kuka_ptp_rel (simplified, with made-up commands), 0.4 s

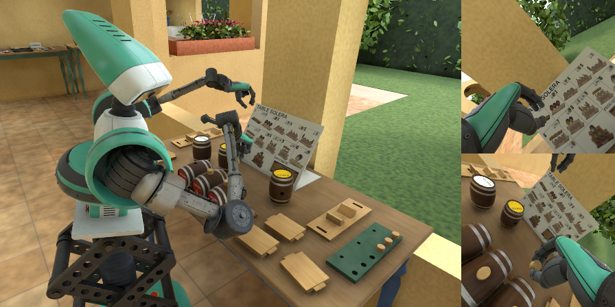R joints 61 13 -50 116 40 -98 31, 442 68 190, -3 1 -100, 78 63 -2, 16, tips 15 31 124, 24 62 125, 6 63 125, -10 43 56, -22 42 51. L joints 64 67 -33 114 42 -71 39, 602 334 316, 42 13 -90, -90 -5 -43, 16, tips 15 -31 124, 24 -62 125, 6 -62 125, -10 -40 66, -21 -39 60. Torso joints 205. Base. Camera 60 -865 712, 32 84 -44, 94 -35 2

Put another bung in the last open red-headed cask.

R: PTP_REL {A1 9.41, A2 -4.88, A3 -12.16, A4 -0.22, A5 6.41, A6 5.54, A7 4.36}
R: GRIP(1.6)
L: PTP_REL {A1 -0.06, A2 0.11, A3 0.06, A4 0.02, A5 0.08, A6 0.08, A7 0.01}
L: GRIP(15.6)
